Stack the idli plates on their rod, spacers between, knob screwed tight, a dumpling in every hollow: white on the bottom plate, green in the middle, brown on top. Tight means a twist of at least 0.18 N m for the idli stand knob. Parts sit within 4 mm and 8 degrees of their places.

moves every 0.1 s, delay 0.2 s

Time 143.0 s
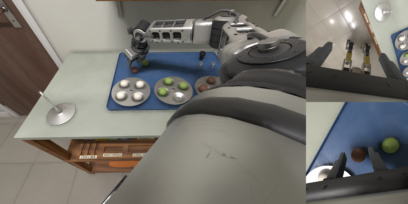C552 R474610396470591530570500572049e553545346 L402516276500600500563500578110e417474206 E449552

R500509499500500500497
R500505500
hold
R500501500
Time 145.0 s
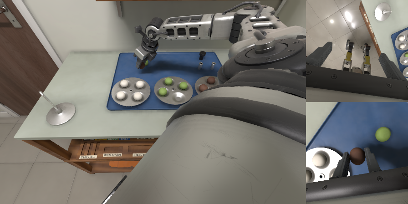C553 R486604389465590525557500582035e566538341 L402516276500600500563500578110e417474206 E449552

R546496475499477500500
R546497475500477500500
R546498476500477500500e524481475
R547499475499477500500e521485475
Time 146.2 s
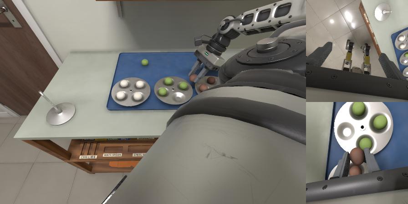C553 R546601358461590482458500591034e596514312 L402516276500600500563500578110e417474206 E449552

R543508479500473499500
R536509483500474499500
R524509489500479500500
R513509494500486500500
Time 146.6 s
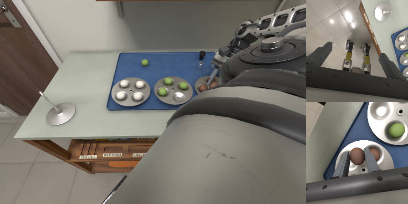C552 R566603348471590469427500568034e599514307 L402516276500600500563500578110e417474206 E449552

R505506498500493499500
hold
R499500500500499500500
hold
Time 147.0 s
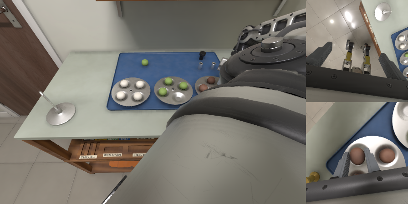C553 R573607345479591463413500550034e599515308 L402516276500600500563500578110e417474206 E449552

hold
R500508500
R500515500
R500516501
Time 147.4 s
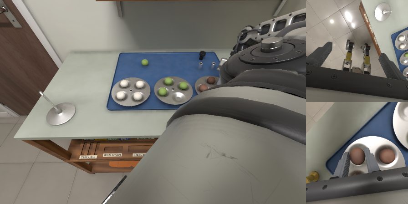C553 R573607345479591463413500549034e599515308 L402516276500600500563500578110e417474206 E449552

R500513500
R500509500
R500506500500501500518
hold
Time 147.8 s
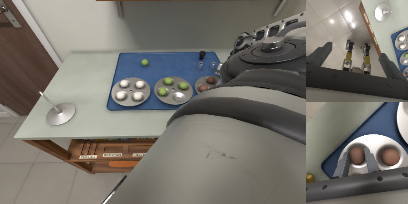C553 R573613345479590463413500549034e597517311 L402516276500600500563500578110e417474206 E449552

R500501500
hold
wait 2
R498489502
R494478505500501499500
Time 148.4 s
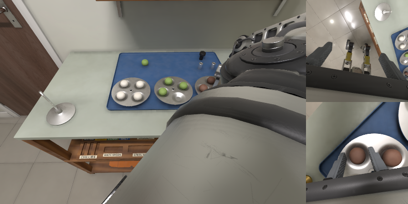C553 R573615345479590463413500550052e597517312 L402516276500600500563500578110e417474206 E449552

R481473514500509500500
R468474523500519500500e500500500
R459481530500525500500
R455488533500527500500
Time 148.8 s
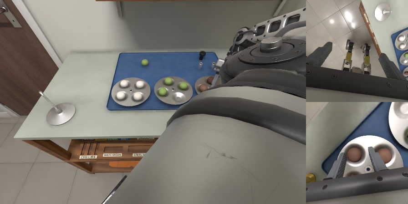C552 R569607348477591465416500554052e598515311 L402516276500600500563500578110e417474206 E449552

R454494534500528500500
R454496535500528500500
R454498535500527501500
R454499535500527501500
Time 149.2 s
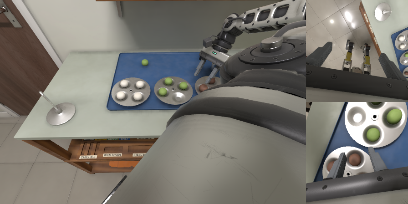C553 R551601361466591476443500582052e595517316 L402516276500600500563500578110e417474206 E449552

R455501535500528500500
R456501535501528500500
R456502536501528500500
R456502536500528500500
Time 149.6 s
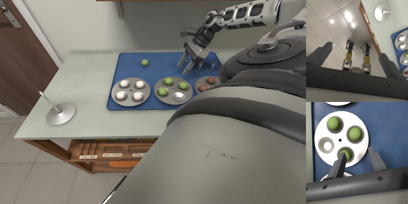C553 R531601376459591491480501598052e588522325 L402516276500600500563500578110e417474206 E449552

R456503535500529500500
R457504535501530500500
R458505535501532500500
R459506536500533500500e462520521
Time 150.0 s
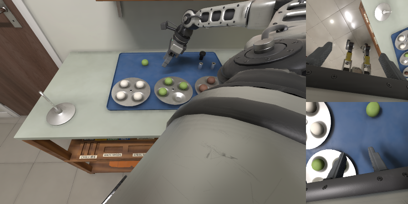C553 R512601392459591509522501598052e579529334 L402516276500600500563500578110e417474206 E449552

R462509534500535500500e457518520
R467510530501535499500e456515517
R479512520501530499500
R490510511501522500500
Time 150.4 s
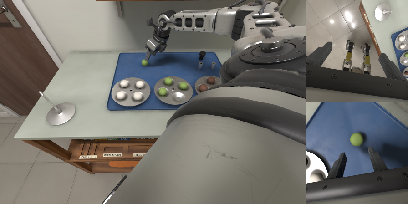C553 R494604407467591527565501576052e562538343 L402516276500600500563500578110e417474206 E449552

R498507505501512500500
hold
hold
hold
